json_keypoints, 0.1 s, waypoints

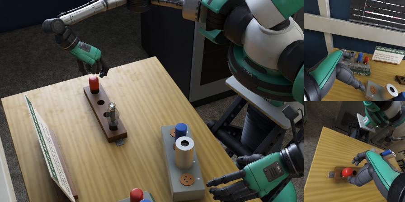R 452 -405 114, 0 -1 -100, -76 65 0, 45, tips 15 17 124, 24 77 126, 6 77 125, -10 40 66, -21 40 60. L 466 255 260, 20 -71 -68, -98 -18 -10, 96, tips 15 12 123, 21 -106 124, 4 -106 125, -13 -107 122, -28 -104 102. Base. Camera 974 650 1080, -43 -58 -69, -81 59 0
{"right": {"points": [452.3, -404.4, 234.3, 476.8, -426.2, 114.4, 427.1, -384.1, 114.3], "thumb": [15.0, 16.7, 124.2], "index": [23.6, 76.6, 125.7], "middle": [6.4, 77.0, 124.9], "ring": [-9.7, 39.9, 66.5], "little": [-21.1, 39.5, 59.6]}, "left": {"points": [442.3, 339.7, 341.1, 409.3, 244.3, 254.0, 522.8, 265.4, 265.2], "thumb": [15.0, 12.0, 123.1], "index": [21.1, -105.7, 124.2], "middle": [4.0, -106.2, 125.3], "ring": [-12.6, -106.9, 121.5], "little": [-28.1, -104.4, 102.2]}, "base": [0.0, 0.0, 0.000]}

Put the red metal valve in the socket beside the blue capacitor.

{"right": {"points": [453.2, -403.6, 222.0, 477.7, -425.5, 102.0, 427.8, -383.2, 101.9], "thumb": [15.0, 16.8, 124.2], "index": [23.7, 76.9, 124.8], "middle": [6.4, 77.3, 124.9], "ring": [-9.7, 40.0, 66.6], "little": [-20.7, 38.6, 59.7]}, "left": {"points": [442.8, 338.9, 341.4, 409.9, 243.5, 254.3, 523.4, 264.6, 265.5]}, "base": [-0.2, 0.6, 0.000]}
